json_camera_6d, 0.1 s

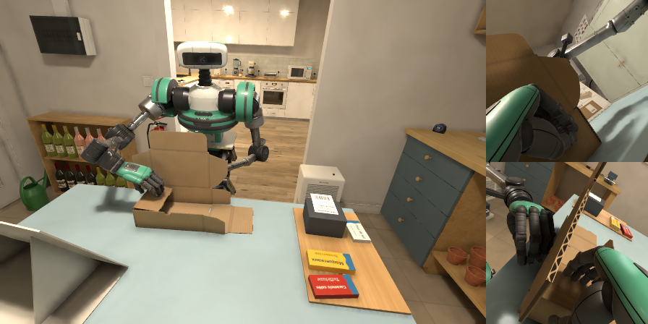R -338 102 821, 14 80 59, 99 -8 -12, 59, tips 15 10 124, 21 83 125, 4 84 125, -13 84 121, -28 86 109. L -289 93 906, -71 67 -23, 40 65 65, 0, tips 15 -41 123, 22 -51 126, 5 -50 125, -13 -51 122, -27 -52 109. Base. Camera 1341, 4 -90 -43
{"right": {"position": [-0.338, 0.102, 0.821], "rotation": [0.049, -0.601, 0.798, 0.990, -0.079, -0.120], "gripper": 0.059, "thumb": [0.015, 0.010, 0.124], "index": [0.021, 0.083, 0.125], "middle": [0.004, 0.084, 0.125], "ring": [-0.013, 0.084, 0.121], "little": [-0.028, 0.086, 0.109]}, "left": {"position": [-0.289, 0.093, 0.906], "rotation": [-0.585, -0.368, 0.723, 0.397, 0.647, 0.651], "gripper": 0.000, "thumb": [0.015, -0.041, 0.123], "index": [0.022, -0.051, 0.126], "middle": [0.005, -0.050, 0.125], "ring": [-0.013, -0.051, 0.122], "little": [-0.027, -0.052, 0.109]}, "base": [0.000, 0.000, 0.000]}

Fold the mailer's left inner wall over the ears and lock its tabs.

{"right": {"position": [-0.338, 0.109, 0.823], "rotation": [0.051, -0.608, 0.792, 0.991, -0.068, -0.116], "gripper": 0.059, "thumb": [0.015, 0.010, 0.124], "index": [0.021, 0.083, 0.125], "middle": [0.004, 0.084, 0.125], "ring": [-0.013, 0.085, 0.121], "little": [-0.028, 0.086, 0.109]}, "left": {"position": [-0.289, 0.094, 0.906], "rotation": [-0.585, -0.369, 0.723, 0.398, 0.646, 0.651], "gripper": 0.000, "thumb": [0.016, -0.044, 0.123], "index": [0.021, -0.048, 0.125], "middle": [0.004, -0.048, 0.124], "ring": [-0.013, -0.051, 0.122], "little": [-0.027, -0.053, 0.109]}, "base": [0.000, 0.000, 0.000]}
